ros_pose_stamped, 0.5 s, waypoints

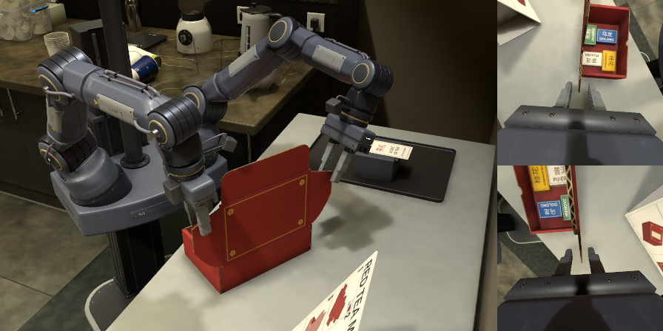R 584 -111 206, 0 12 -99, 100 -1 0, 30. L 587 217 195, -1 -47 -88, -100 2 0, 31. Base. Camera 1287 -464 796, -71 48 -51, 57 82 -3
right_pose: {position: {x: 0.5839, y: -0.1111, z: 0.2060}, orientation: {x: -0.708, y: -0.703, z: -0.043, w: 0.042}}
right_gripper: {position: 0.0301}
left_pose: {position: {x: 0.5869, y: 0.2168, z: 0.1954}, orientation: {x: 0.680, y: -0.692, z: 0.169, w: 0.171}}
left_gripper: {position: 0.0305}
base: {forward: 0.0000, left: 0.0000, turn_left: 0.000}

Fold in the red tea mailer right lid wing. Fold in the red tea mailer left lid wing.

right_pose: {position: {x: 0.5839, y: -0.1111, z: 0.1960}, orientation: {x: -0.708, y: -0.704, z: -0.044, w: 0.042}}
right_gripper: {position: 0.0001}
left_pose: {position: {x: 0.5863, y: 0.2124, z: 0.1874}, orientation: {x: 0.685, y: -0.688, z: 0.167, w: 0.173}}
left_gripper: {position: 0.0000}
base: {forward: 0.0001, left: -0.0001, turn_left: 0.000}
